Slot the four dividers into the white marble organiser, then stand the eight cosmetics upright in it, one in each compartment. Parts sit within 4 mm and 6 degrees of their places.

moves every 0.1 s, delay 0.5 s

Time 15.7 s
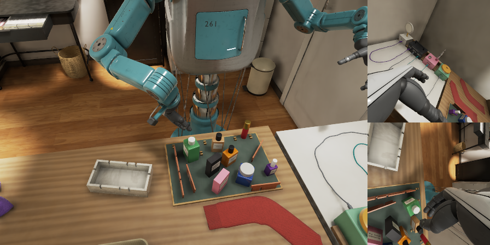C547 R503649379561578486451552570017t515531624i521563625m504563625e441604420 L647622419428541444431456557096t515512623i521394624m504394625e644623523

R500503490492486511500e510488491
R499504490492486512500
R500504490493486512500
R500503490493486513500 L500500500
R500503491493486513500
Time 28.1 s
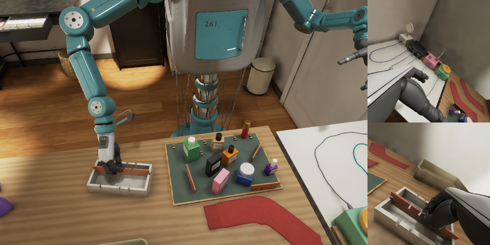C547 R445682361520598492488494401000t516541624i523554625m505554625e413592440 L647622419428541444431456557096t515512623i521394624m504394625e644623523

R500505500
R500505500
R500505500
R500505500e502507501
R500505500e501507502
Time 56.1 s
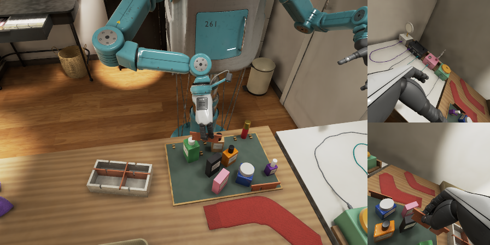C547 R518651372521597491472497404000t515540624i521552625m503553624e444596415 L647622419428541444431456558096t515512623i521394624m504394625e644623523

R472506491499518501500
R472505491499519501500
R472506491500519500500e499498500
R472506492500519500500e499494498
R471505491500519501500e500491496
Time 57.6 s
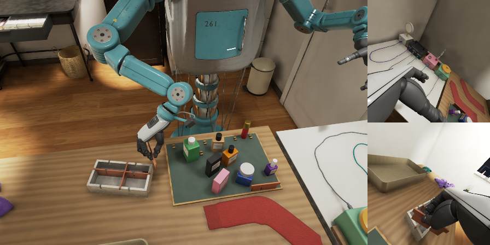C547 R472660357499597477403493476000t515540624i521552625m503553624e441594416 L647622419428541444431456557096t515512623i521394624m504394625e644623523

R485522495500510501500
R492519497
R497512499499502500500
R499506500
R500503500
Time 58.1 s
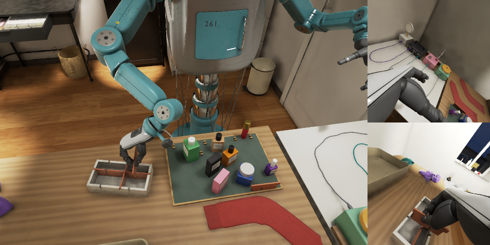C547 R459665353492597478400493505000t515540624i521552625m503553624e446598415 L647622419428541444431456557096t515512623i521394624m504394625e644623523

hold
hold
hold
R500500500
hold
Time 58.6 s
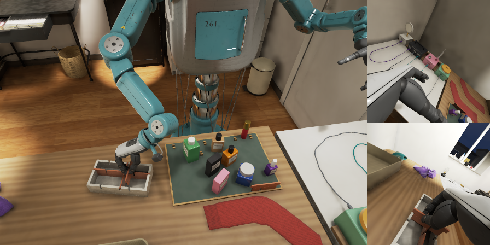C547 R456673352490597478401492512000t515540624i521552625m503553624e449601415 L647622419428541444431456558096t515512623i521394624m504394625e644623523

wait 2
R501502500502500500500
R501504500505499500500
R501505499505499500500
R500504499503499500500
R500505500502500500500
R500506500
R500506500
R501505500
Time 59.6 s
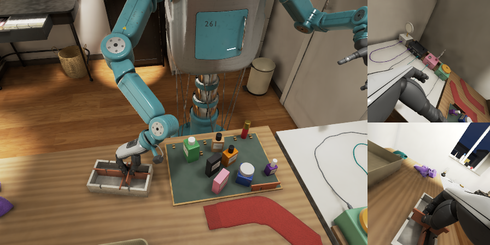C547 R456674353490598483401492511000t515540624i521552625m503553624e451601414 L647622419428541444431456557096t515512623i521394624m504394625e644623523

R500505500
R500506500
R500506500
R500505500
R500503500
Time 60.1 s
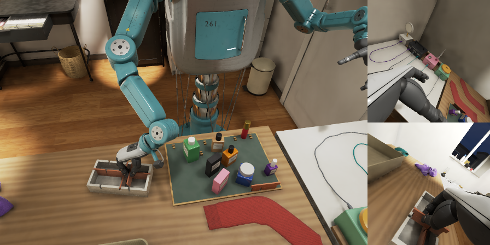C547 R456677352490598485401491510000t515540624i521552625m503553624e453603414 L647622419428541444431456557096t515512623i521394624m504394625e644623523

R500502499
hold
R500501499
R500502499
R500503499
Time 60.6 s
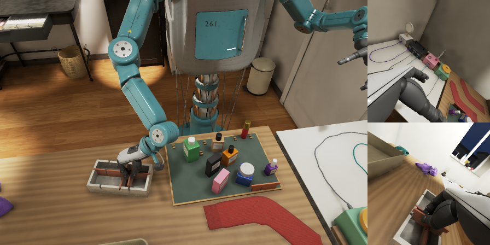C547 R456680352490598485401491510000t515540624i521552625m503553624e455604414 L647622419428541444431456557096t515512623i521394624m504394625e644623523

R500503500499500500500
R500503502497500501500
R500504503496500501500
R500504502496500500500
R500504502496500500500
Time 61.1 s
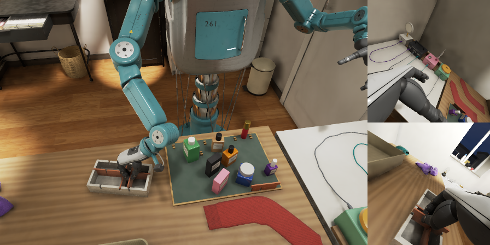C547 R456681352490598485401491510000t515540624i521552625m503553624e456604414 L647622419428541444431456557096t515512623i521394624m504394625e644623523

R500504502497500500500
R500503502498500500500
R500504501
R500505500
R500506501
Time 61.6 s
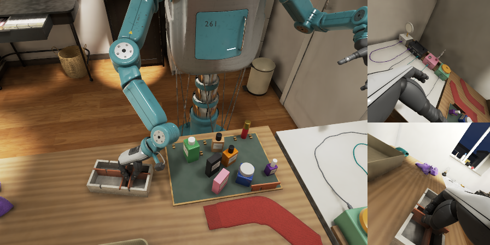C547 R456682352489597479401491511000t515540624i521552625m503553624e454606415 L647622419428541444431456558096t515512623i521394624m504394625e644623523

hold
hold
hold
Rt503517493i499487494m501494497
Rt500502500i500499500m500499500
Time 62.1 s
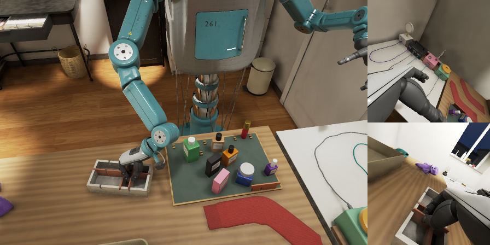C547 R456685353489597477401492511000t516540624i521552625m503553624e454607416 L647622419428541444431456557096t515512623i521394624m504394625e644623523

R500499501t500499500i500501500m500501500
R500499500t500499500i499501500m500502500
Rt500499499i499502499m500502499
Rt500498499i500502499m500503499
Rt500493499i500509499m500507500
R501498500t499493500i500508500m500506501
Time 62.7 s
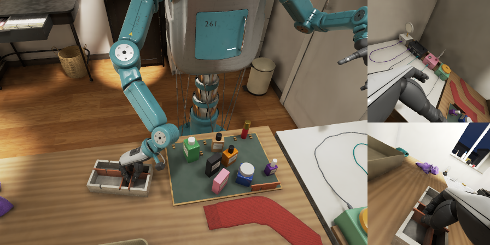C547 R456685353489597477401492511000t516538624i522554626m503554625e454607416 L647622419428541444431456557096t515512623i521394624m504394625e644623523

R501493500500499500500t499496501
R503486500500498500500i500501501
R510480500499495500500
R519476500499492500500m501501500
R529478499499488500500
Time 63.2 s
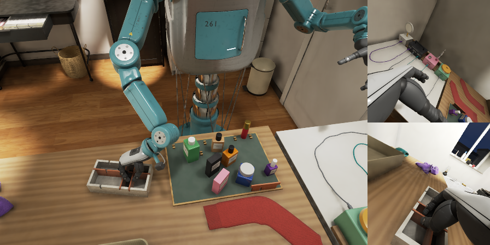C547 R456685353489597477401491511012t516533623i521560625m503560624e454607416 L647622419428541444431456558096t515512623i521394624m504394625e644623523

R537483499499484499500
R540488499498482499500
R541491499498482499500
R541492499499481499500
R541492499499481498500
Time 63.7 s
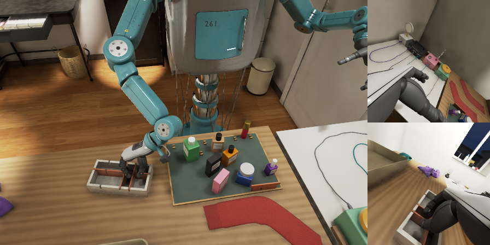C547 R462675353491596475400492502017t515531624i521563626m504562625e450602415 L647622419428541444431456558096t515512623i521394624m504394625e644623523

R540492499499482498500
R540492499498482498500
R541492499498482498500
R541492499499482498500
R541492499499481498500
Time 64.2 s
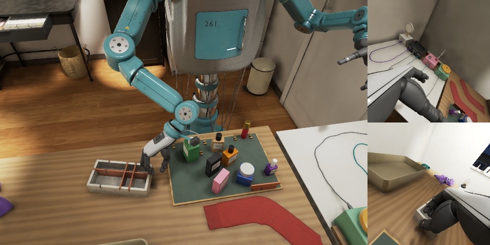C547 R484669352502596471405493469017t515531624i521562626m504563625e453599413 L647622419428541444431456557096t515512623i521394624m504394625e644623523

R540492498499481498500
R540492498499482498500
R540492498500482498500
R541491498500482498500
R541491498500482497500
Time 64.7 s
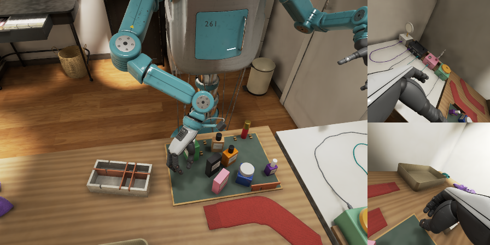C547 R506665352515595472420494440017t515531624i521562626m504563625e458597411 L647622419428541444431456557096t515512623i521394624m504394625e644623523

R540492498500481497500
R540492498499481498500
R541492498499482498500
R541492498500482497500
R541491498501482497500
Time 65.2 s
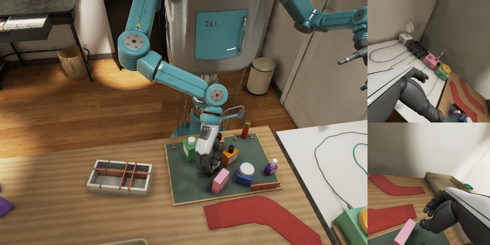C547 R529661351527594478445496417017t515531624i521562626m504563625e466595409 L647622419428541444431456557096t515512623i521394624m504394625e644623523

R541491498501482498500
R540492498500482498500
R538493498500483498500
R532494498501485498500
R527494498501488498500
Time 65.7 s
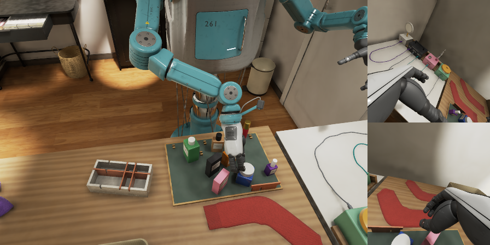C547 R551657350537592489476498403017t515531624i521562626m504563625e476593407 L647622419428541444431456557096t515512623i521394624m504394625e644623523

R520495498500492499500
R513496499499494499500
R506498500
R502500500
hold
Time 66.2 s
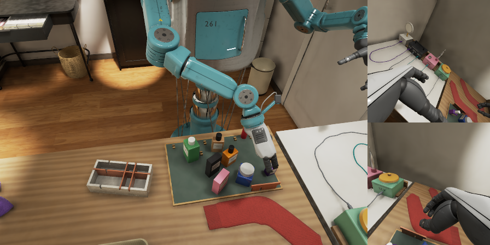C547 R571653350541591503507500400017t515531624i521562626m504563625e489591408 L647622419428541444431456557096t515512623i521394624m504394625e644623523

hold
hold
hold
hold
R499501500
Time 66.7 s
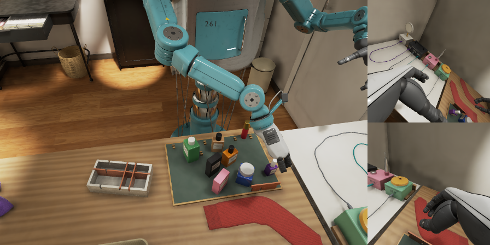C547 R576651350542591505514499401017t515531624i521562626m504563625e492590409 L647622419428541444431456557096t515512623i521394624m504394625e644623523

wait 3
R500502500 L500502500
R500508500501500500500e500508498 L500508500e500509498
R500517500e498517496 L500517499501500500500e499518497
R500524499e498522495 L500524499e498524497
R500527499e499524495 L500527499e496525499
R500527501e498524495 L500526500e496524499
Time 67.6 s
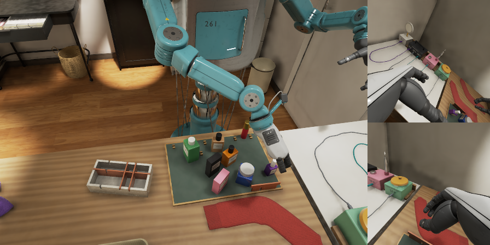C547 R576652350542591505514499401017t515531624i521562626m504563625e492591409 L647622419428541444431456558096t515512623i521394624m504394625e644623523

R500523501e497522495 L500522500e498522499
R500519499e497520494 L500519500e499521499
R500519500e496520493 L500519500e499521499
R500520500e496521493 L500520500e498522499
R500519500e496521493 L500520500e498522499
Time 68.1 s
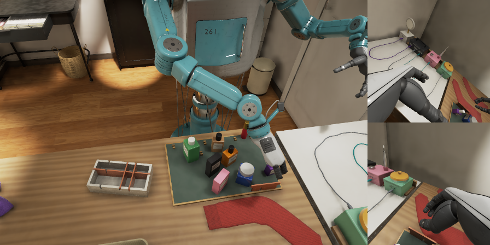C547 R576663350541591506514500401017t515531624i521562626m504563625e491602407 L647633419428541445431455557096t515512623i521394624m504394625e642635522

R500514500e495518492 L500515500e500520498
Re495511494 L500507501e501514499
hold
hold
L500500500
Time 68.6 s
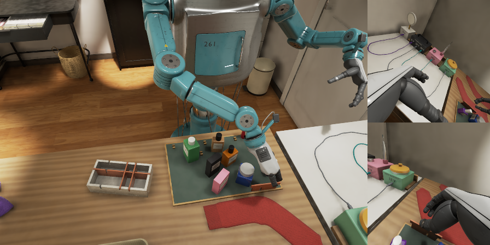C547 R576674350541591506514500401017t515531624i521562626m504563625e489613403 L647644419428541445431456557096t515512623i521394624m504394625e641646522

hold
hold
R500506500 L500500500499500500500
R501513500
R501518500 L500501500500500500500
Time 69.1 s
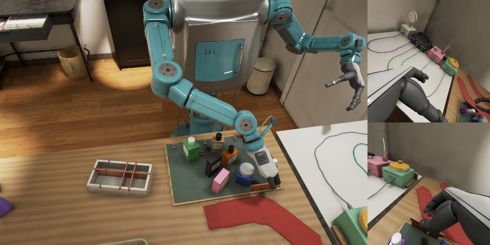C547 R576676350542591506514500401017t515531624i521562626m504563625e488616402 L647647419428541445431456557096t515512623i521394624m504394625e641649521

R500520500
R499519500
R500514500
R500508500
R500503500
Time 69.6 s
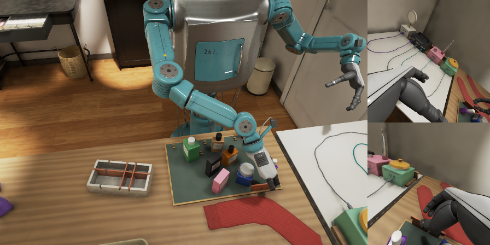C547 R576680350542591506514500401017t515531624i521562626m504563625e489618403 L647647419428541444431456558096t515512623i521394624m504394625e641650521

hold
hold
Rt500501500i500498500
Rt500505500i500494500m500496500
Ri500494500
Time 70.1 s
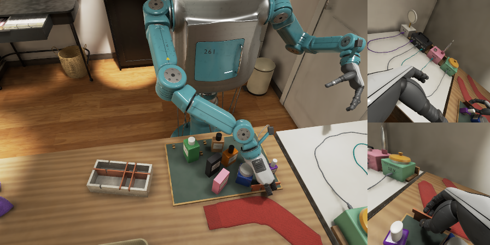C547 R576687350542591506514500401017t515531624i521562626m504563625e491622404 L647647419428541445431456557096t515512623i521394624m504394625e641650521

Rt500505500i500493499m500496500
Rt500505500i500493499m500496500
Rt500504500i500494500m500496500
Rt500499500i500499500m500496500
Ri500501499m500495500
Rt501510497i499492497m500498499
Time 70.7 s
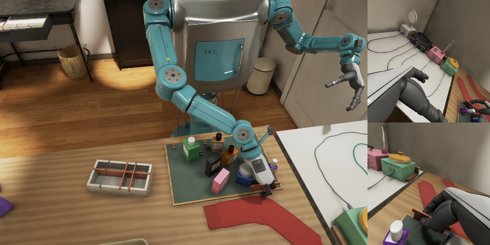C547 R576687350542591506514500401007t515536624i521556626m504559625e491622404 L647647419428541445431456557096t515512623i521394624m504394625e641650521

Rt503524491i499485493m500496497
Rt504534484i498478490m500493495
Rt504533484i497478489m500491495
hold
Ri497477488m501490495
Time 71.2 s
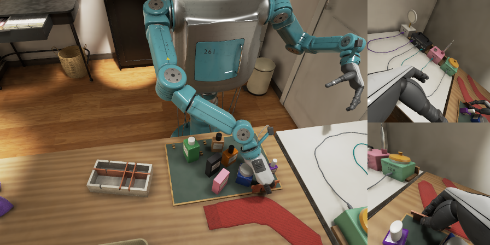C547 R576687350542591506514500401000t515538624i521552626m504554625e491622404 L647647419428541445431456557096t515512623i521394624m504394625e641650521

hold
Rt507531484
hold
Rt507531484
hold
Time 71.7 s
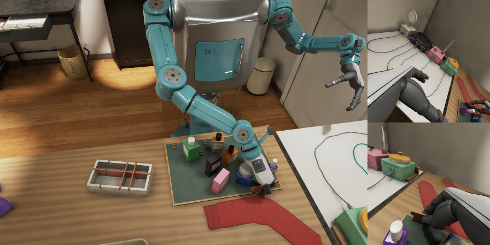C547 R576687350542591506514500401000t514540624i521551626m504555625e491622404 L647647419428541445431456557096t515512623i521394624m504394625e641650521

hold
hold
hold
hold
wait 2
R500493500
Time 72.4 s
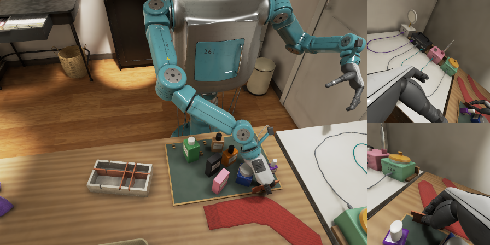C547 R576687350542591506514500401000t515540624i521551626m505555625e491622404 L647647419428541445431456557096t515512623i521394624m504394625e641650521

R500484500
R500473500
R500465501
R499456500
R496452500500501501500
R484455501500506501500
R471463502500512500500
R460479502500516500500
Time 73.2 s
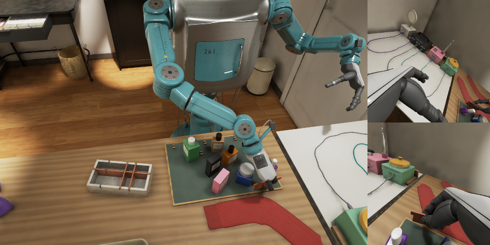C547 R576677350542591506514500401000t515540624i521551626m505555625e488616402 L647647419428541445431456557096t515512623i521394624m504394625e641650521

R455493503500518500500
R453502503500518500500
R452504503500518500500
R452506503501519500500
R453506503501519500500
